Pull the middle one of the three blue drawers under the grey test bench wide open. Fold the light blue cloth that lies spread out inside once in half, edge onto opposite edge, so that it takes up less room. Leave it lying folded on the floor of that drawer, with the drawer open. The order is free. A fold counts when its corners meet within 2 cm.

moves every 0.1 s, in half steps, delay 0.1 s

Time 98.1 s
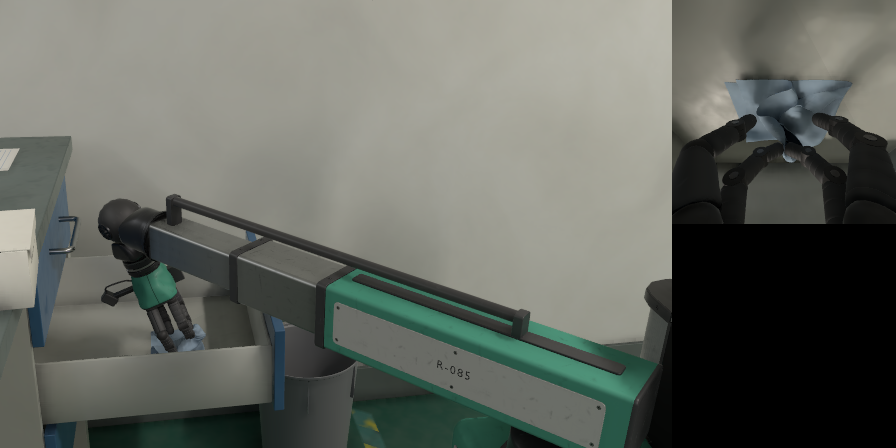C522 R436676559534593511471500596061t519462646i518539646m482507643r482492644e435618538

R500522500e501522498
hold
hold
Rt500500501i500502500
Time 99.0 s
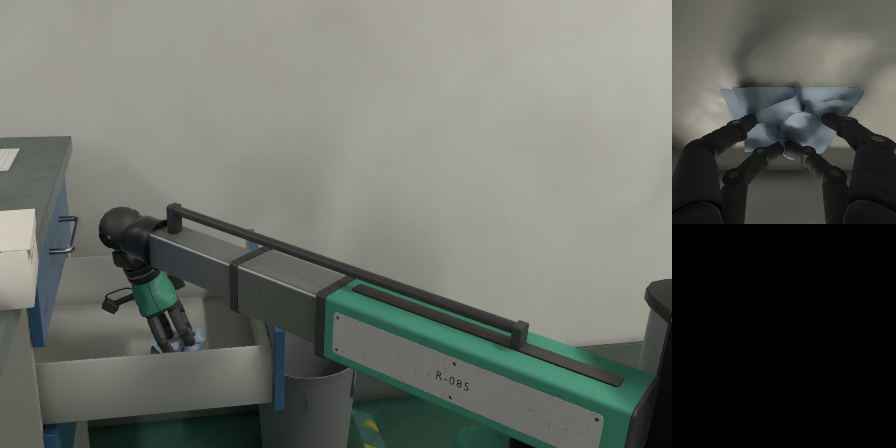C522 R436679559534593510471500596072t518463647i518551646m482507643r482492644e435622538

Ri500504501
Rt500497500i500502501
R501502503503498499500i500501502
Rt501496500
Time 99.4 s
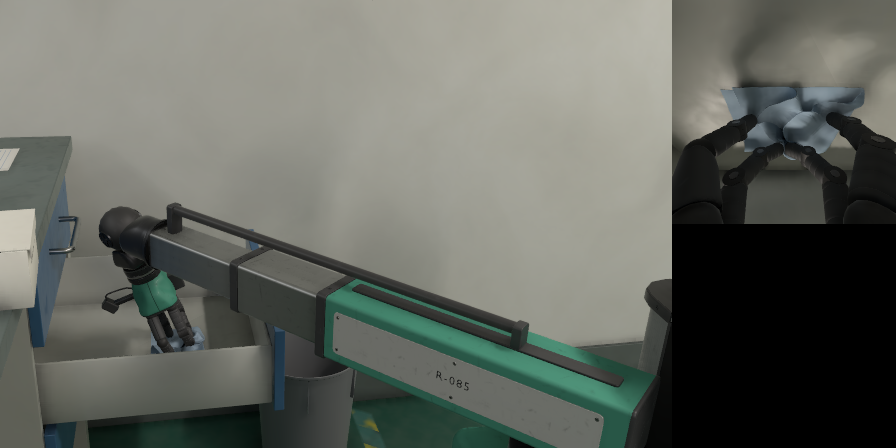C522 R435679559534594511471499596077t518462647i518555647m482507643r482492644e435622538

Rt501497500
Ri500504501
Rt501498500i500506500
hold
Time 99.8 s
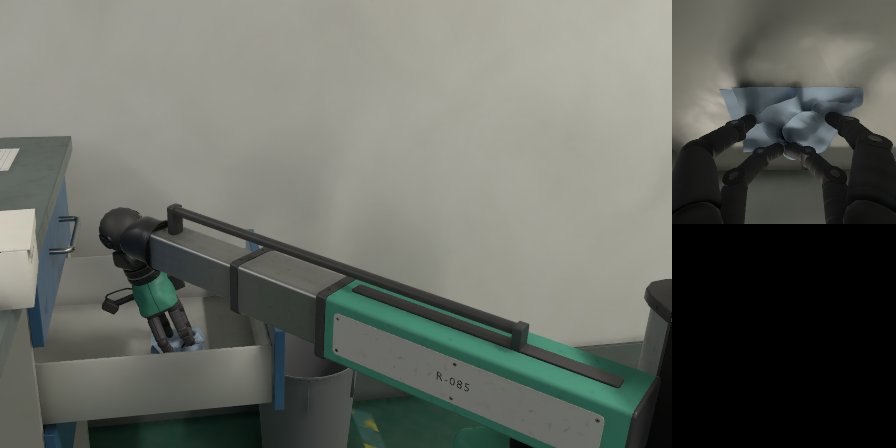C522 R436679559533594512470498595077t518462646i518555648m482507643r482492644e435622537

R499500502
hold
hold
Rt499500501i500509499
Rt499501502i500511498
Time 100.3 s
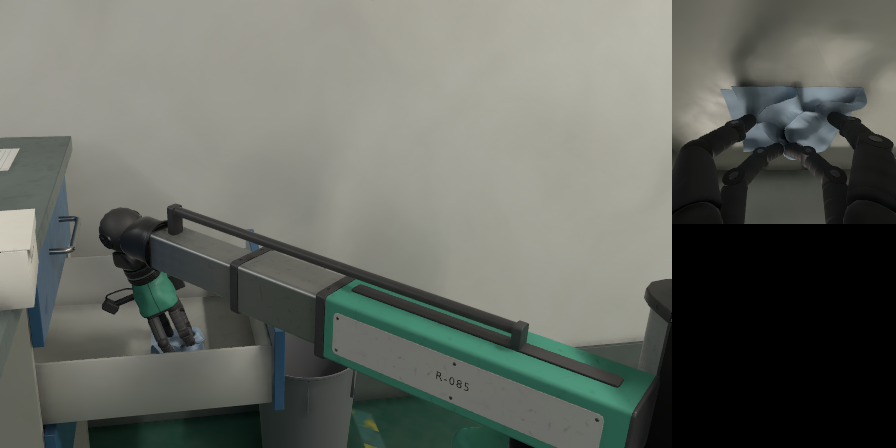C522 R436679559534593512470498595080t519462646i518557648m482507643r482492644e435622537

Ri500511497
Rt499501502i500507499
Ri500503500
Rt501500501i500502501
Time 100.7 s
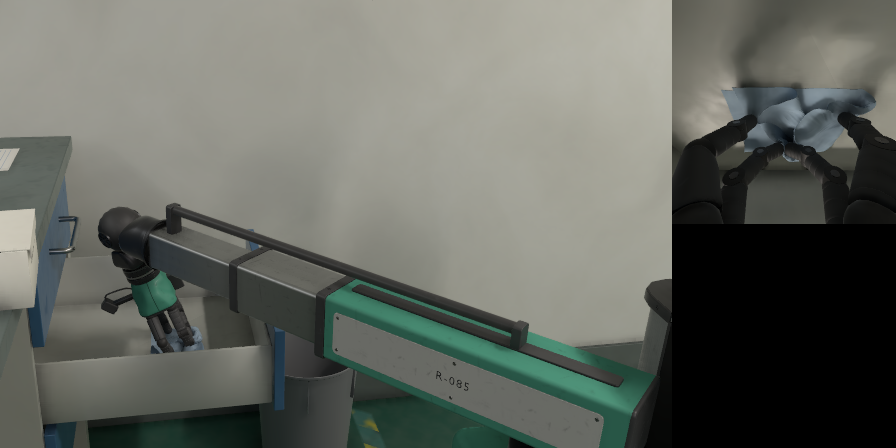C522 R435679559534593511470500596091t518463647i518569646m482507643r482492644e435622538

Rt502499500i500503500
Rt503499498i500504499
Rt503498497
R500500500
Ri500501500
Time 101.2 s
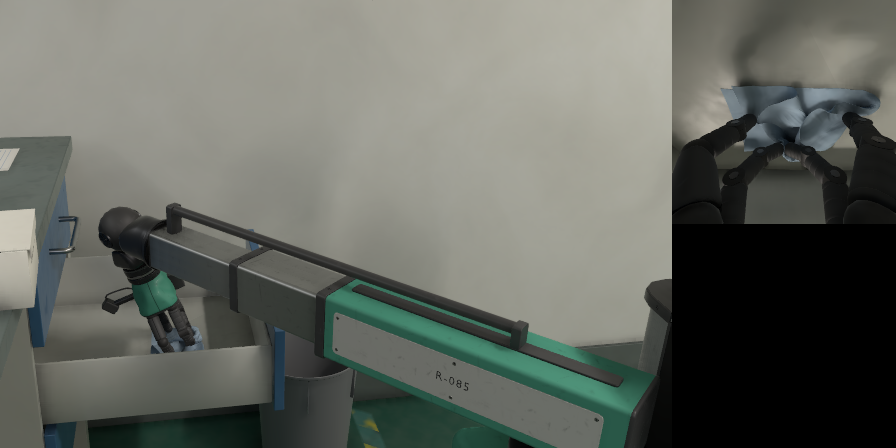C522 R436679559534593511470500595096t520462646i518574646m482507643r482492644e435622538

Rt499500501
Ri500501500
Rt498501501
R500500500499502502500t499501501
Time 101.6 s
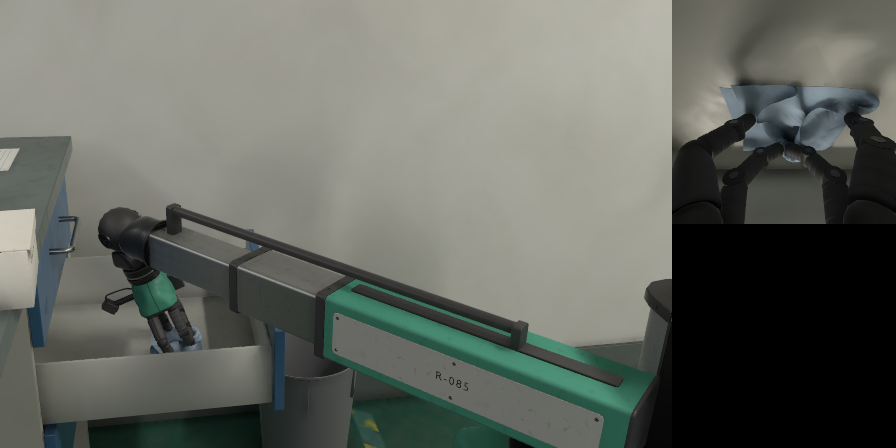C522 R436679559534593511470499596098t520462646i518575646m482507643r482492644e435622538

R500502500497502503500
R499502502495500503500
R499502502497500501500t499501501
R500502500
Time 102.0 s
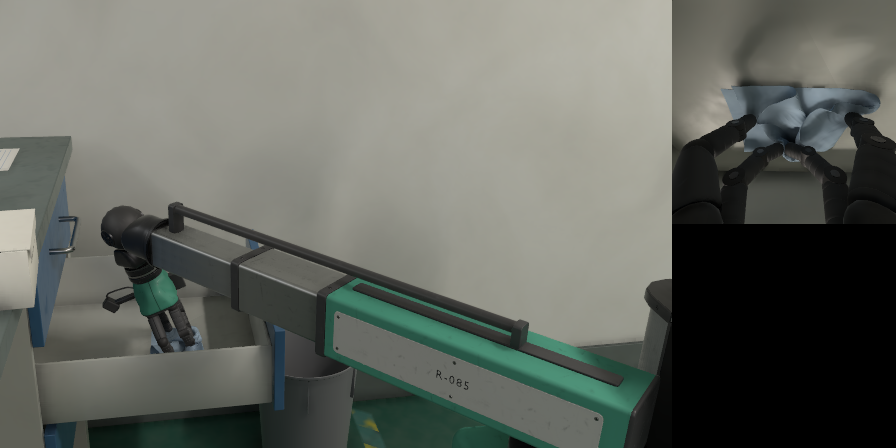C522 R435679559533594509471501596098t519462646i518576646m482507643r482492644e435622539

hold
hold
Rt501500500
Rt501499500
Rt502499500
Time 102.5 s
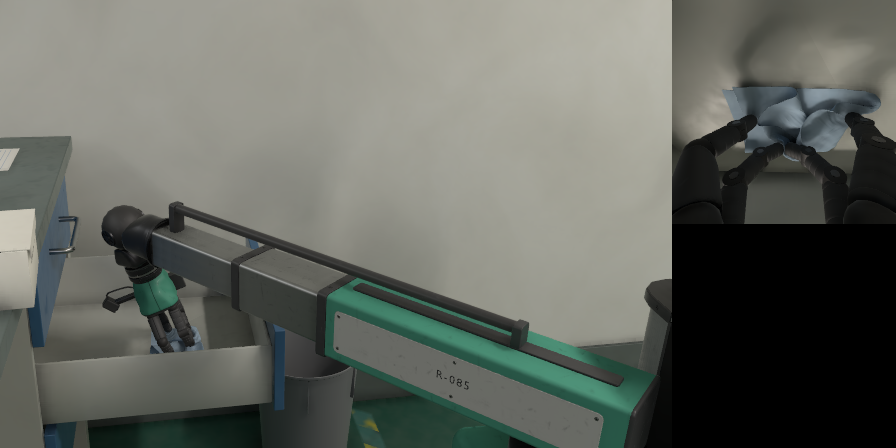C522 R435679559532594508471501596098t518463647i518576646m482507643r482492644e436622539

Rt501486500
Rt500486501
Rt499490501
Rt498494502
Rt498496502
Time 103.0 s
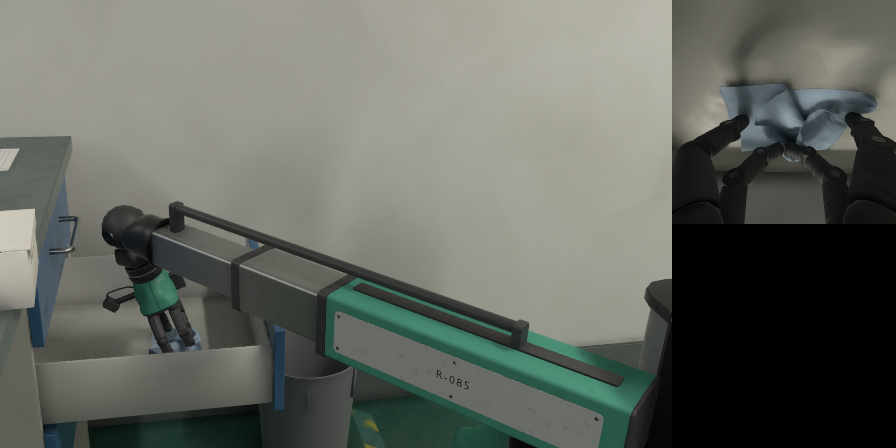C522 R435679559532594508471501596107t517453648i518576646m482507643r482492644e436622539

Rt499498502
Rt501496502
Rt503494501
Rt504491500
Rt506487499
